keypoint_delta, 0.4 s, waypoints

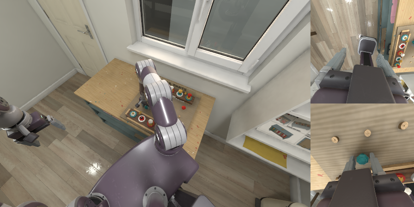R -75 860 514, 0 100 0, 87 0 -49, 46. L -451 492 157, 0 100 0, 73 0 68, 94. Base. Head -43 57. Camera 905, 0 84 54, 100 0 0

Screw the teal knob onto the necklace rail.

R502500500518500488477500512 L500500500
